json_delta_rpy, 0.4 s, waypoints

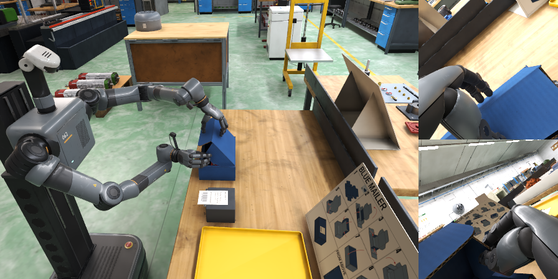R 644 78 132, 98 16 -9, 18 -95 26, 0, tips 17 38 123, 24 54 126, 6 53 121, -13 47 119. L 664 187 192, -10 1 -100, -99 5 10, 64, tips 16 -4 124, 27 -85 125, 6 -85 125, -16 -85 121. Base. Camera 739 -913 843, -7 84 -53, 100 6 -4

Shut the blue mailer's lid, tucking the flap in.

{"right": {"position": {"x": -4.0, "y": -0.1, "z": 0.6}, "rotation": {"roll": -0.4, "pitch": 0.2, "yaw": 0.2}, "grip": 0.04, "thumb": {"thumb_x": 0.2, "thumb_y": -3.0, "thumb_z": -0.3}, "index": {"index_x": 0.0, "index_y": 3.1, "index_z": -0.7}, "middle": {"middle_x": 0.0, "middle_y": 3.1, "middle_z": 0.0}, "ring": {"ring_x": 0.0, "ring_y": 3.1, "ring_z": -0.1}}, "left": {"position": {"x": 0.5, "y": 0.4, "z": -2.5}, "rotation": {"roll": 0.0, "pitch": -0.2, "yaw": 0.0}, "grip": 0.50, "thumb": {"thumb_x": 0.0, "thumb_y": -7.8, "thumb_z": 0.0}, "index": {"index_x": 0.3, "index_y": 0.1, "index_z": 0.0}, "middle": {"middle_x": 0.0, "middle_y": -0.5, "middle_z": -0.3}, "ring": {"ring_x": 0.0, "ring_y": -0.2, "ring_z": 0.0}}, "base": {"forward": 0.1, "left": 0.0, "turn_left": 0.0}}
